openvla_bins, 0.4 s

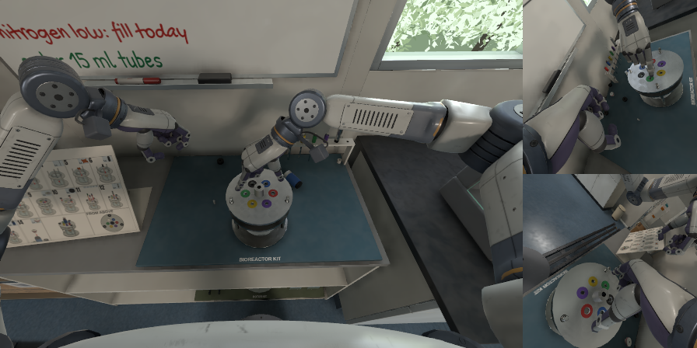R -5 23 521, -1 63 78, -96 21 -18, 71, tips 15 -12 123, 15 105 124, 6 43 77, -10 41 66, -21 39 60. L -217 -47 482, 0 64 77, -76 50 -41, 17, tips 17 -24 106, 17 -69 107, 6 -44 74, -10 -40 66, -21 -39 60. Base. Head 0 50. Camera 1435, 0 -64 -77

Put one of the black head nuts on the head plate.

117 102 137 136 121 123 127 128 142 129 127 116 129 128 128 128 128 128 128 128 128 128 128 128 128 128 128 128 46 128 128 128 128 128 128 128 128 128 128 128 128 128 128 128 128 128 128 128 128
